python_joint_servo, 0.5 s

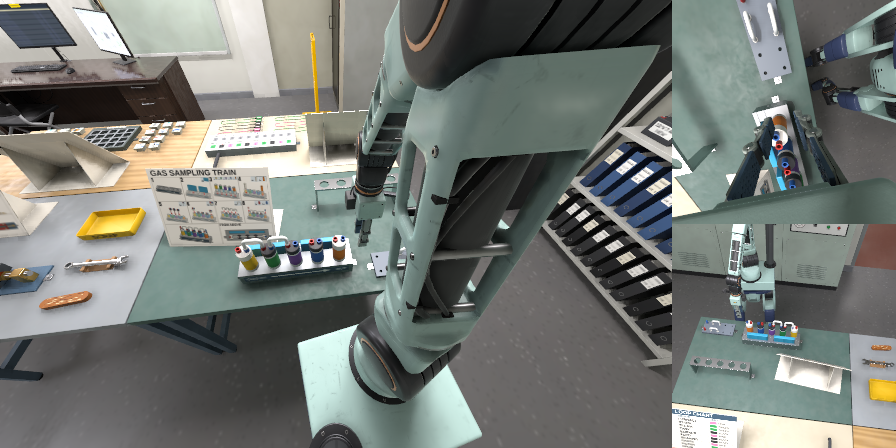R joints -18 6 -30 136 6 39 81, 335 -59 223, 0 1 -100, -99 14 0, 37. Torso joints 444. Base. Head -16 52. Camera -8 114 753, 59 -17 -79, -28 -96 0
arm.servo_j([-0.308, 0.103, -0.529, 2.375, 0.097, 0.684, 1.422])
arm.gripper.move(0.037)
torso.move(0.444)
base.move(0.000, 0.000, 0.000)
head.move(-0.280, 0.906)

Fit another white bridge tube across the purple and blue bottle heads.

arm.servo_j([0.018, 0.259, -0.583, 2.367, 0.262, 0.575, 0.909])
head.move(-0.280, 0.905)
